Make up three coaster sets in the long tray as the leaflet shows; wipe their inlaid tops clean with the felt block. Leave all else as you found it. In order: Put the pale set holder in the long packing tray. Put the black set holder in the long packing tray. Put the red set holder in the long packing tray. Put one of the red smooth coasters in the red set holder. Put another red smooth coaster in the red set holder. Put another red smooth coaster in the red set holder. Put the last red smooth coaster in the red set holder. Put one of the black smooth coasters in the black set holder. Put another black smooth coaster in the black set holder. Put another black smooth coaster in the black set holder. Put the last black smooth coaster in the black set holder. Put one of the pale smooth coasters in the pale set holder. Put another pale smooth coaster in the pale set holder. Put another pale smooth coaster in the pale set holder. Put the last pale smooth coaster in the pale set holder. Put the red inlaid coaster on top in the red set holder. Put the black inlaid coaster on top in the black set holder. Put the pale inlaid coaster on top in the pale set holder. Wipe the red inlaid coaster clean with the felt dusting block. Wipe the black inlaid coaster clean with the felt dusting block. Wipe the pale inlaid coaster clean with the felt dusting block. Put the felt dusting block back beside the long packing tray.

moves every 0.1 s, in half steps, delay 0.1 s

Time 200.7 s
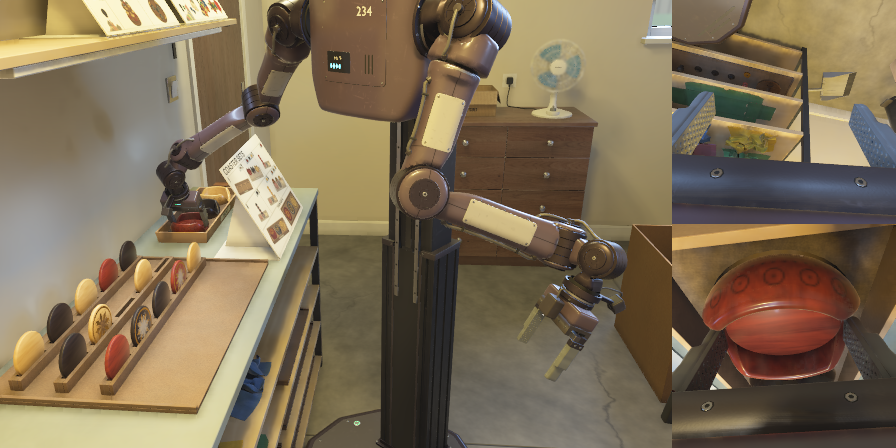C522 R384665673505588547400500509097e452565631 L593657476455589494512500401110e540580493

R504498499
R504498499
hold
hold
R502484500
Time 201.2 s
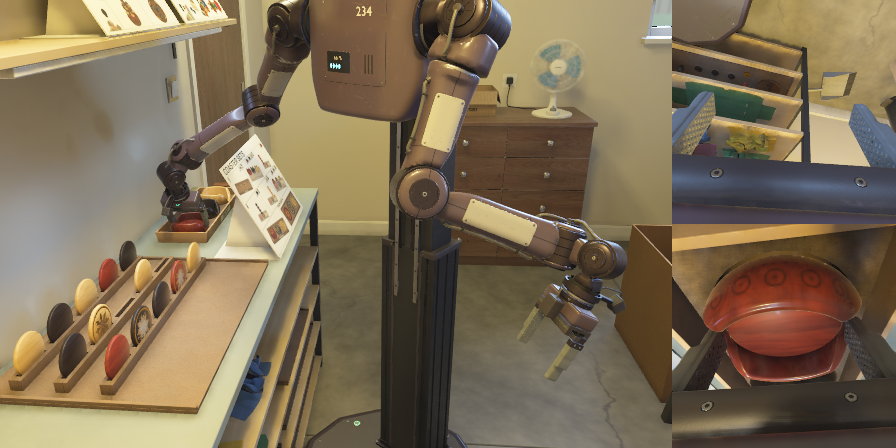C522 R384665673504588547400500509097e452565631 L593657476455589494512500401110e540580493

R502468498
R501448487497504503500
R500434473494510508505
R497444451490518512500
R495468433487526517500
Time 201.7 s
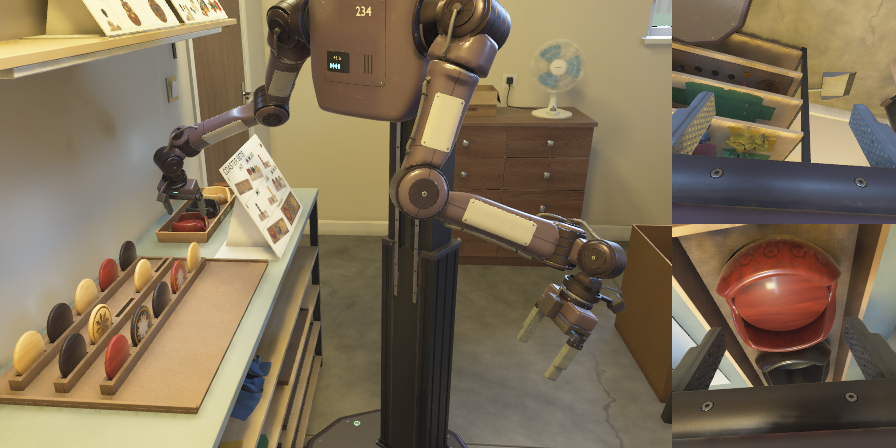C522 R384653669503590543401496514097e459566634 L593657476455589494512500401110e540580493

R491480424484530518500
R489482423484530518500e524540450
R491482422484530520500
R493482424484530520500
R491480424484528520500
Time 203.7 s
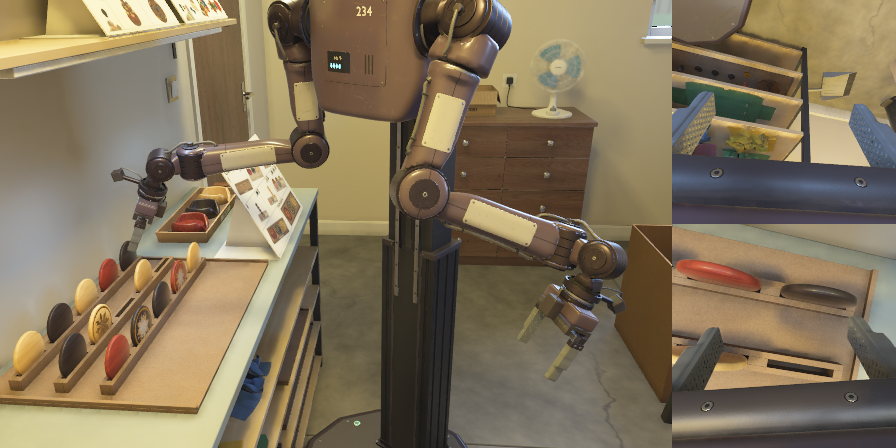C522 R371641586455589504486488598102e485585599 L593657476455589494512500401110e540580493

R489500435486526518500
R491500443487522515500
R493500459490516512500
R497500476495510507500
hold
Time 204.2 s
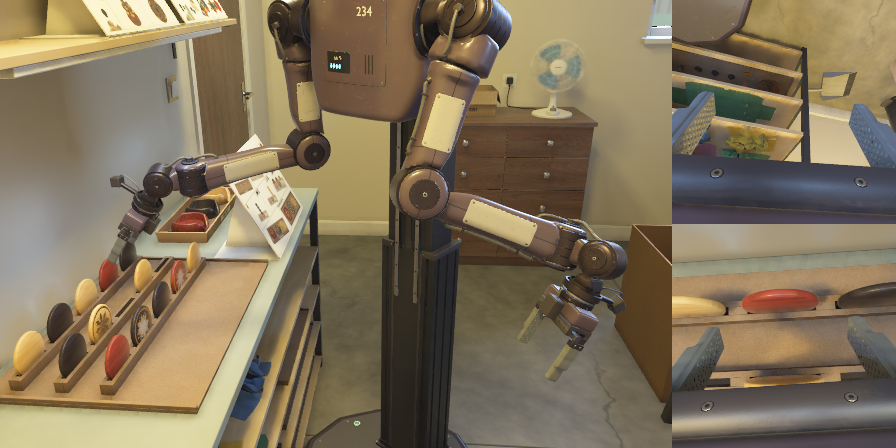C522 R369641570443582505508499600102e484585596 L593657476455589494512500401110e540580493

R500498500498502500500
hold
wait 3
R500500502
hold
hold
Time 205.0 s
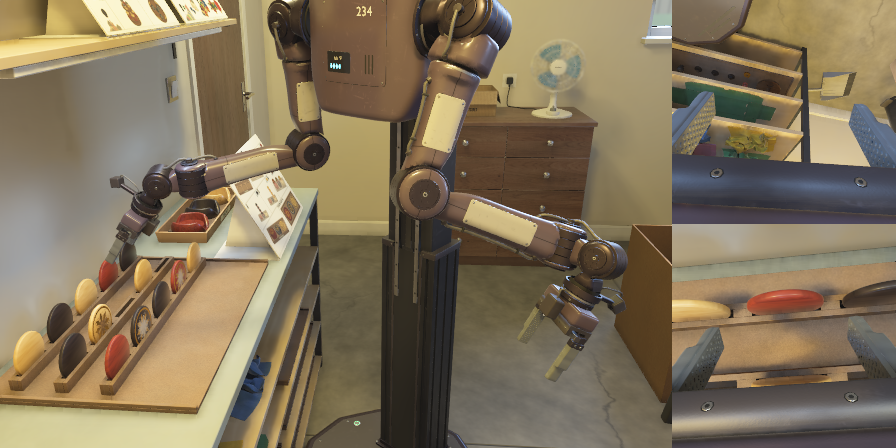C522 R369641570443582505509500600102e484585596 L593657476455589494512500401110e540580493

hold
R497510503
R488526503
R476548503
R466564506
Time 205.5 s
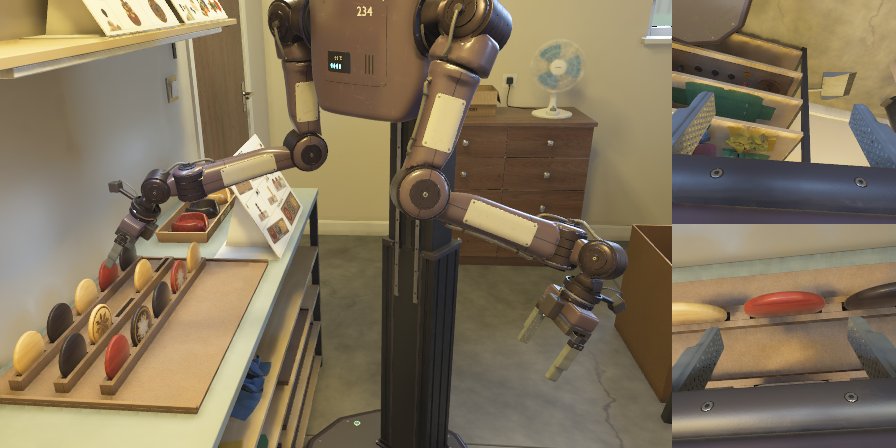C522 R367646570443582505509500600102e483585595 L593657476455589494512500401110e540580493

R466562506
R472550504
R484530502
R494514501500500502460
R498506502500500502460
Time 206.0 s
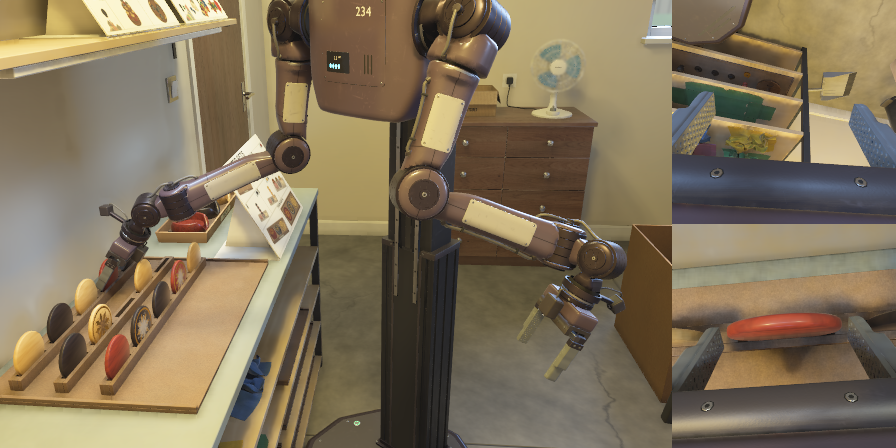C522 R359659570443582505509500600102e473585590 L593657476455589494512500401110e540580493

R500502502500500500460
hold
R500498500500500500460
R500498500500500500460
R500498502500500500490
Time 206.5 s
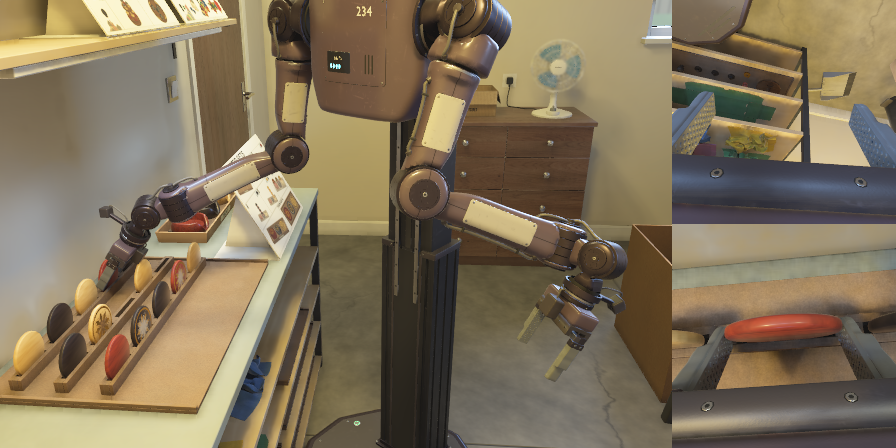C522 R359660570443582505509500600086e472585590 L593657476455589494512500401110e540580493

R502498502500500500490
R502498502500500500490
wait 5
R502480502
R502458502
R500428502
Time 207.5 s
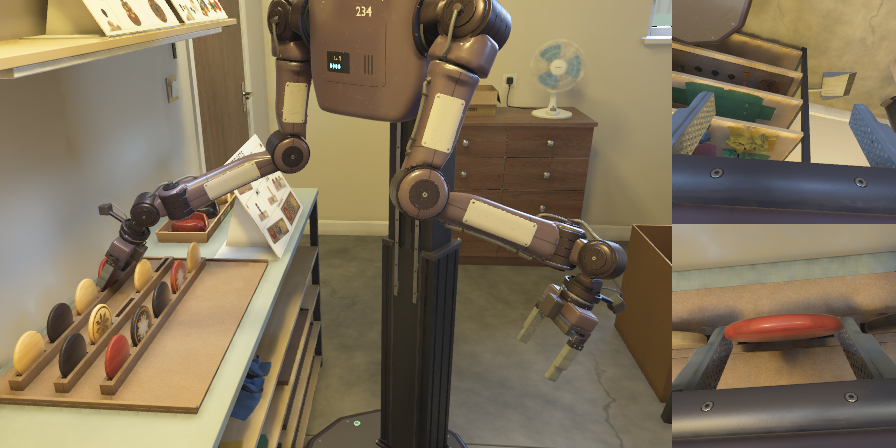C522 R359657571443582505509500600086e473585590 L593657476455589494512500401110e540580493

R503406505500498500500
R509404523505490495500
R514418544510480490500
R516448560511474485500
R517478568513472483500
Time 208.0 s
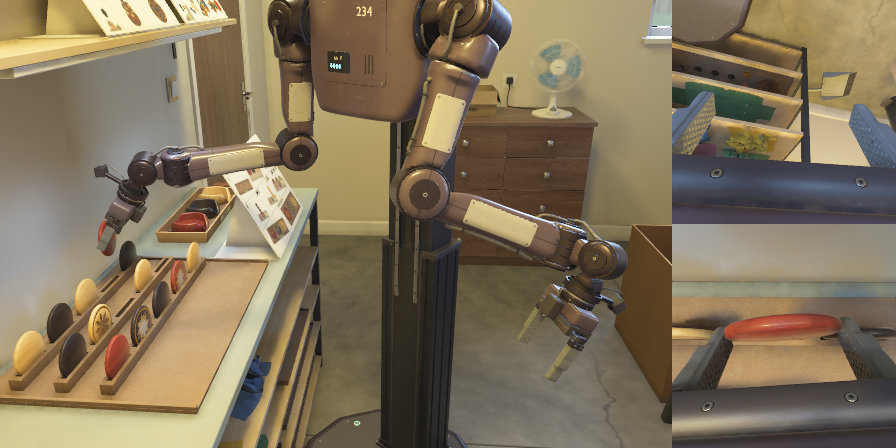C522 R361635577447585504498495600086e477585596 L593657476455589494512500401110e540580493

R520496569514470482500
R520500569514470482500
R522502571514470482500
R522502571514470482500
R522502571516470482500
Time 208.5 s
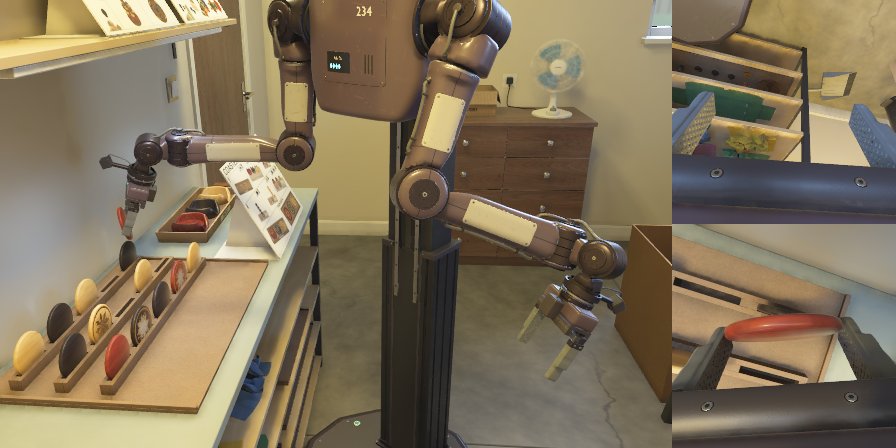C522 R366634596461592502468484593086e477585596 L593657476455589494512500401110e540580493

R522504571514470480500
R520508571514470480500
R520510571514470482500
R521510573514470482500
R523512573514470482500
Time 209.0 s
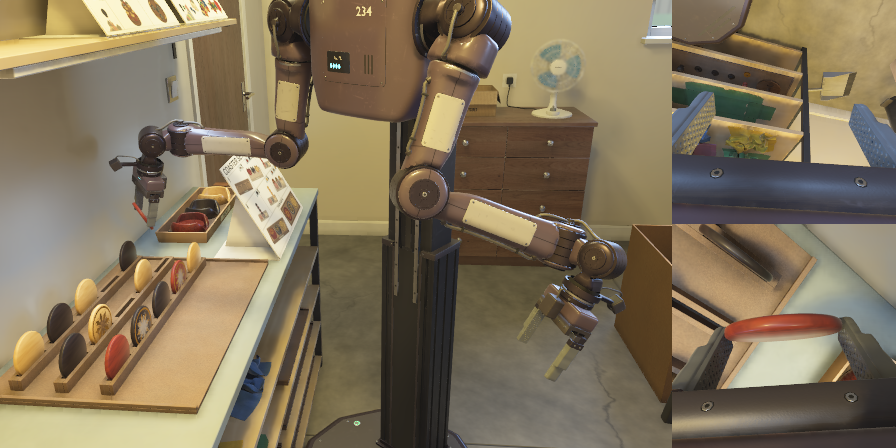C522 R371637616476597507439480577086e471584598 L593657476455589494512500401110e540580493

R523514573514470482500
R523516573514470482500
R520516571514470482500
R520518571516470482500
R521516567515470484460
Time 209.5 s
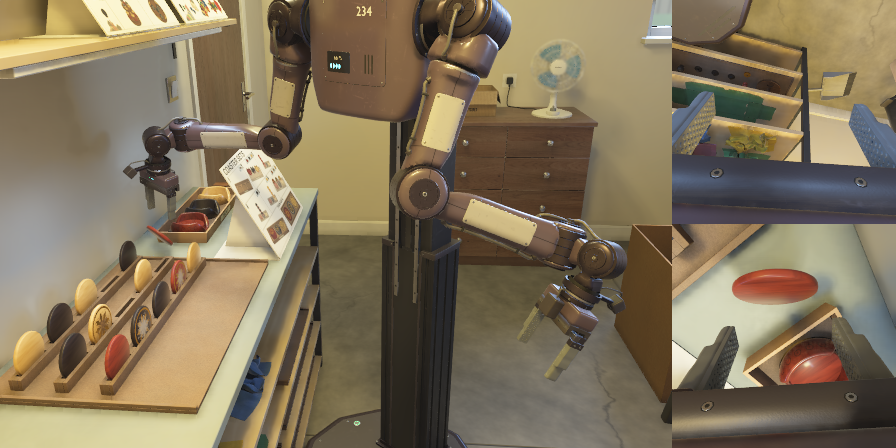C522 R376641636490598516417483553076e466581609 L593657476455589494512500401110e540580493

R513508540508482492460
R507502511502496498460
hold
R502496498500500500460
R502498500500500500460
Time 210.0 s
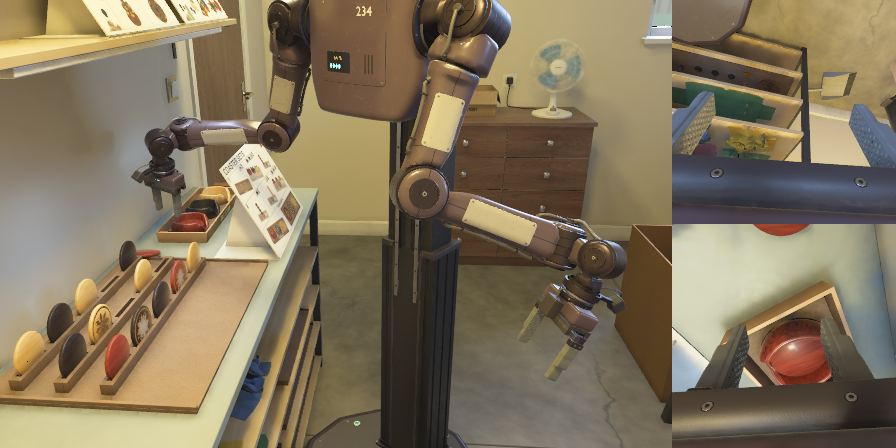C522 R378643643494598520411486543051e465578616 L593657476455589494512500401110e540580493

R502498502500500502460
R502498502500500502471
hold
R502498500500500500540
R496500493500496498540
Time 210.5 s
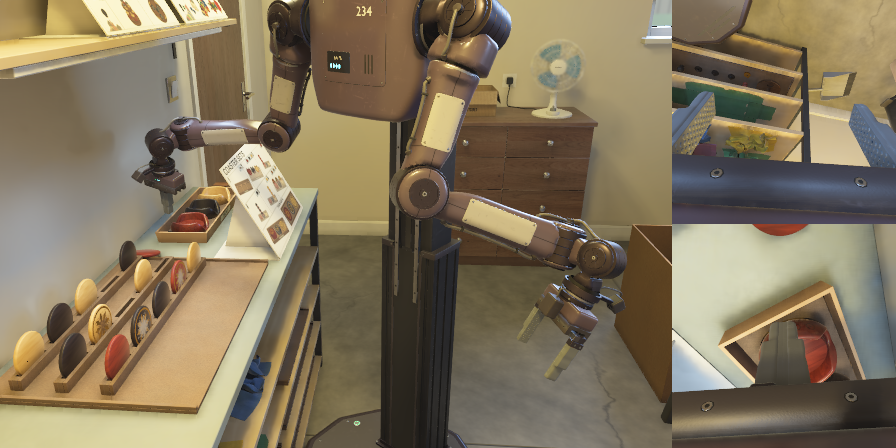C522 R378643644494598520411485543000e465578616 L593657476455589494512500401110e540580493

R488506482499488496540
R472514467498480492540
R459518454498472490540
R454522449499466488540
R454522449499466486540
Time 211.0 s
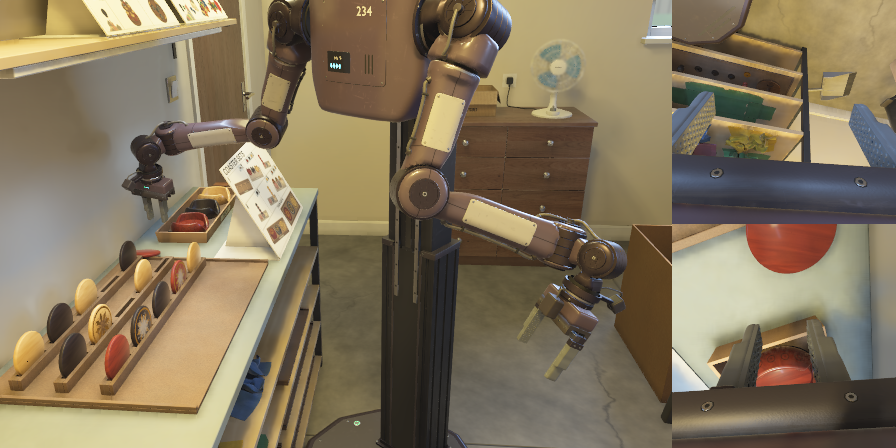C522 R370647635497598518404492526040e457576616 L593657476455589494512500401110e540580493

R464516459498472490540
R477508472499482494540
R491502486500490498537
R499498496
hold
